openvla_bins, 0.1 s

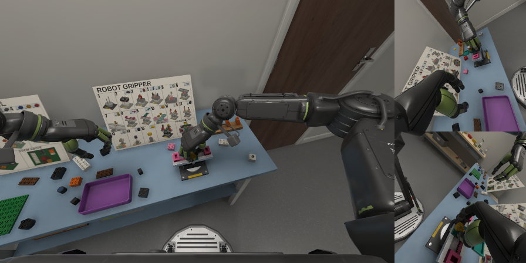R -13 93 526, 1 66 75, -95 24 -21, 11, tips 5 35 122, 25 58 124, 5 64 125, -10 40 60, -21 40 54. L -305 61 431, 0 65 76, -77 48 -42, 31, tips 15 -24 124, 24 -70 126, 6 -70 125, -10 -40 66, -21 -39 59. Base. Head 0 49. Camera 1402, 0 -66 -75

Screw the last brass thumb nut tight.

128 127 129 130 143 145 0 129 125 130 128 130 129 128 130 129 128 128 128 128 128 128 128 128 128 128 128 128 83 128 128 128 128 128 128 128 128 128 128 128 128 128 128 128 128 128 128 128 128
